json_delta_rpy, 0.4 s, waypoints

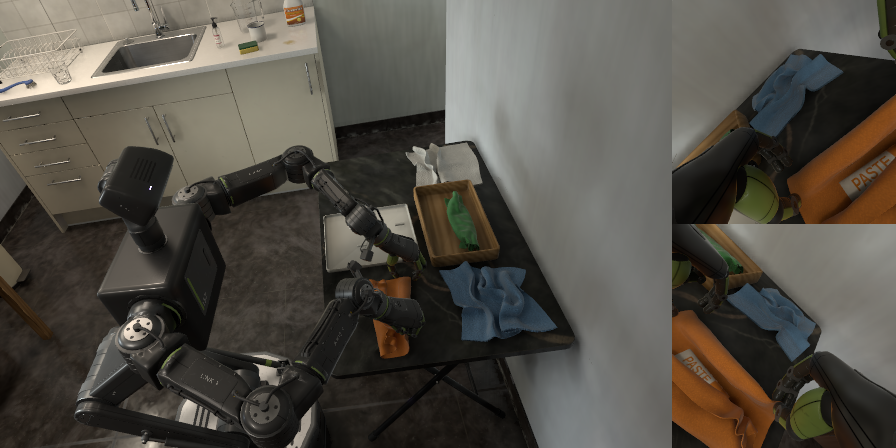R 573 -101 68, 0 0 -100, 98 20 0, 0, tips 15 41 122, 23 55 124, 7 55 123, -10 43 56, -22 41 51. L 595 102 37, 0 1 -100, -99 12 0, 35, tips 15 -22 124, 24 -71 125, 6 -72 126, -10 -41 66, -22 -39 59. Base. Camera 546 -771 1029, -10 74 -66, 99 0 -15

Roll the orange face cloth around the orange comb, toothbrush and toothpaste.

{"right": {"position": {"x": 0.0, "y": 0.1, "z": 0.2}, "thumb": {"thumb_x": 0.4, "thumb_y": 4.8, "thumb_z": -1.8}, "index": {"index_x": -0.1, "index_y": -2.1, "index_z": -0.8}, "middle": {"middle_x": -0.3, "middle_y": -1.5, "middle_z": -0.9}, "ring": {"ring_x": -0.1, "ring_y": -0.2, "ring_z": 0.1}, "little": {"little_x": 0.3, "little_y": 0.0, "little_z": 0.0}}, "left": {"position": {"x": 0.9, "y": -0.4, "z": -4.6}, "rotation": {"roll": -0.1, "pitch": -0.1, "yaw": 0.0}, "grip": 0.26, "thumb": {"thumb_x": 0.0, "thumb_y": -5.0, "thumb_z": 0.0}, "index": {"index_x": 0.0, "index_y": 5.0, "index_z": 0.0}, "middle": {"middle_x": 0.0, "middle_y": 5.0, "middle_z": 0.0}, "ring": {"ring_x": 0.0, "ring_y": 0.0, "ring_z": 0.2}, "little": {"little_x": 0.2, "little_y": 0.0, "little_z": 0.0}}}
